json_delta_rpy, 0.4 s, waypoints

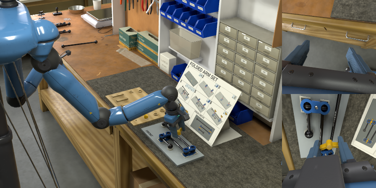R 604 -438 96, 25 -4 -97, 94 23 23, 45. L 419 402 101, 51 29 -81, 0 -94 -33, 94. Base. Camera -434 -1686 1192, 48 73 -48, 83 -55 0

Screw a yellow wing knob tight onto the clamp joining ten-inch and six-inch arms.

{"right": {"position": {"x": 4.2, "y": -65.0, "z": -6.4}, "rotation": {"roll": 0.9, "pitch": 11.7, "yaw": 22.9}, "grip": 0.37}, "left": {"position": {"x": 0.1, "y": 0.1, "z": -0.1}}}
